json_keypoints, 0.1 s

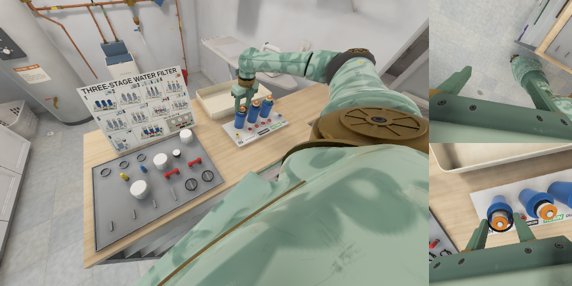R 409 -527 135, -3 -2 -100, -24 -97 2, 49. L 318 466 334, 0 0 -100, 0 -100 0, 110. Base. Head -43 52. Camera 99 -51 575, 44 -42 -79, -69 -73 0
{"right": {"points": [412.3, -525.1, 255.3, 417.1, -493.4, 134.6, 400.8, -560.6, 136.1]}, "left": {"points": [317.6, 466.2, 453.9, 317.7, 401.2, 333.9, 317.6, 531.2, 333.9]}, "base": [0.0, 0.0, 0.000], "head": [-0.757, 0.914]}

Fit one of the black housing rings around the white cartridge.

{"right": {"points": [412.2, -525.3, 245.1, 416.9, -495.4, 124.6, 401.6, -558.6, 125.8]}, "head": [-0.755, 0.914]}
